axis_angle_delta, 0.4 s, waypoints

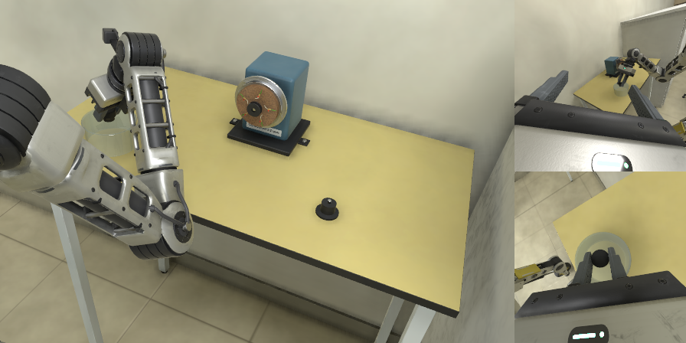R 416 -188 948, 36 49 -80, 81 -59 0, 28. L 347 189 1221, 40 -91 -7, -84 -33 -43, 110. Camera -350 -518 1436, 79 3 -61, 9 -99 7

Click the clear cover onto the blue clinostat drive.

right position: -2.1 -11.7 1.3; rotation: -0.25 -0.97 0.01 25.6; gripper: 0.0
left position: 0.0 0.0 0.0; rotation: -0.04 -0.05 1.00 0.1
